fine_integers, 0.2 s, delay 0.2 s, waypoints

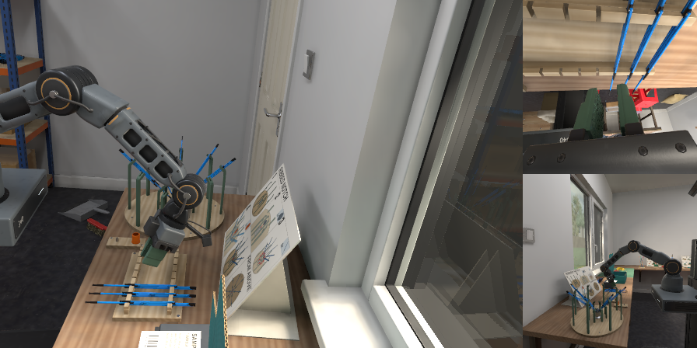R 504 -202 93, -43 -8 -90, 18 -98 0, 20. Base. Camera 528 -1009 664, 24 89 -38, 97 -21 13
50358,-20244,9307,30038,2784,-6999,2045,0,0,0

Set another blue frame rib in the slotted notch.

50105,-22097,5678,30496,-1190,-8238,2045,45,0,4
